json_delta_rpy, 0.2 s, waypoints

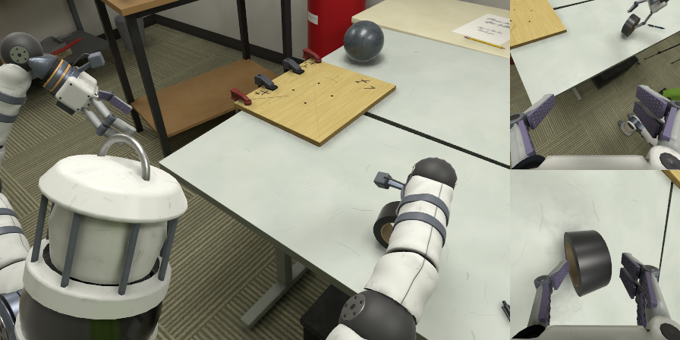R 697 -105 842, 43 26 -87, 89 7 46, 84. L 398 393 1033, 48 -41 -77, -53 -84 12, 120. Camera 69 -331 1501, 52 56 -64, 68 -73 -8

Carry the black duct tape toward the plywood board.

{"right": {"position": {"x": -0.9, "y": -1.8, "z": 1.0}, "rotation": {"roll": -5.0, "pitch": -1.9, "yaw": 2.1}}, "left": {"position": {"x": 0.0, "y": 0.1, "z": 0.0}}}
